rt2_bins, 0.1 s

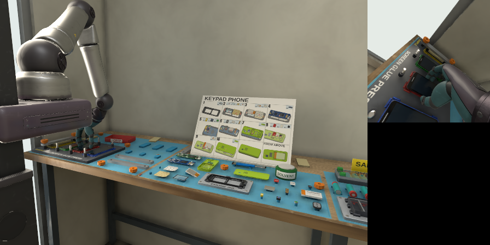R 392 231 833, 0 0 -100, 2 100 0, 48, tips 14 16 125, 24 78 125, 6 79 125, -10 41 59, -22 40 54. Base. Camera -368 -639 1130, 89 43 -17, 44 -90 2

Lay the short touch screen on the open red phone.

0 128 128 128 128 128 128 168 128 128 128 128 128 128 128 128 128 128 128 128 128 128 128 128 128 128
